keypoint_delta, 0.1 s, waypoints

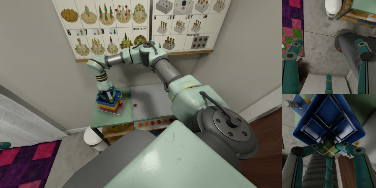R -206 494 403, 9 99 -14, 100 -9 2, 45, tips 0 -30 146, 27 16 146, -26 15 146. L -439 296 5, 0 100 0, 64 0 77, 142, tips 0 82 147, 71 -41 147, -71 -41 147. Base. Head -39 48. Camera 632, 0 74 67, 100 0 0

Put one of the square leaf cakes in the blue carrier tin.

R499512501513499502484501501t500507498i490495496m511494496 L501500500 B500500500 E502500
